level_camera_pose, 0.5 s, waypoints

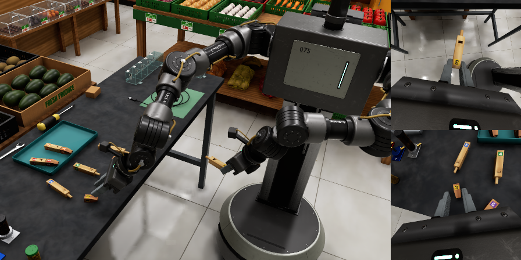R -241 786 745, -68 73 0, 0 0 100, 28. L 152 727 802, -43 82 38, 66 0 75, 17. Camera 843, 4 59 81, 100 -7 0
R440697436432573500500500600028 L538682451457582538566500575017

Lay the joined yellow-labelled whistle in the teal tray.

R434706436432573500500500600028 L538682451457582538566500575000
